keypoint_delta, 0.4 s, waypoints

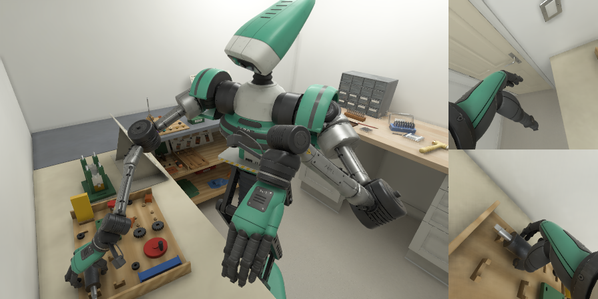R -403 737 505, -11 98 18, -86 0 -51, 54, tips 14 13 125, 23 81 125, 6 81 125, -10 40 66, -21 39 59. L 46 397 332, 0 100 0, 56 0 83, 96, tips 15 12 123, 21 -106 124, 4 -106 125, -13 -107 122, -28 -104 102. Base. Camera 1631, 1 48 88, 100 -2 0

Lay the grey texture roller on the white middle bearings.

R500500500490500494510499506t500506500i500493500m500494500r500500500l500500500 L500500500 B500500500
